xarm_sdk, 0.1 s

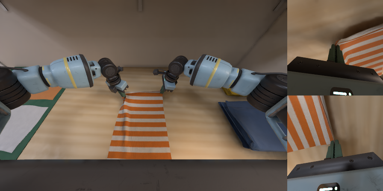R 591 -118 843, 10 20 -98, 99 0 11, 2. L 564 128 840, 6 -16 -99, -49 -87 11, 3. Base. Head 0 52. Camera 190 0 1303, 62 0 -78, 0 -100 0
right.set_servo_cartesian([590.8, -117.6, 842.6, 173.8, -11.2, 91.3])
right.set_gripper_position(15)
left.set_servo_cartesian([564.1, 128.0, 839.9, 173.6, -7.4, -28.5])
left.set_gripper_position(21)
base.move(0.0, 0.0, 0.0)
head.move(0.0, 51.5)

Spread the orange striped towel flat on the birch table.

right.set_servo_cartesian([598.8, -116.5, 832.4, 174.1, -10.9, 91.3])
right.set_gripper_position(16)
left.set_servo_cartesian([571.6, 128.5, 831.8, 174.6, -6.9, -26.4])
left.set_gripper_position(14)
